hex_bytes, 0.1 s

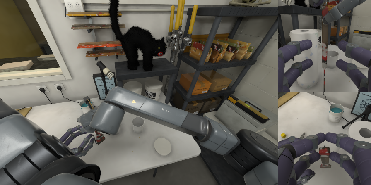R -241 416 331, -57 63 53, 68 0 73, 0, tips 22 -6 175, 22 10 176, -22 19 176, -22 -19 175. L -272 507 292, 69 0 73, 73 0 -69, 50, tips 22 35 176, 22 -34 176, -22 -35 176, -22 35 176. Head 32 38. Camera 1509, 0 61 79, 100 0 0

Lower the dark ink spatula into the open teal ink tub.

800800800800800800FF28008008008008008008008008008008008008027FC89881C806801AB3800800800800800800800800800800800800800800
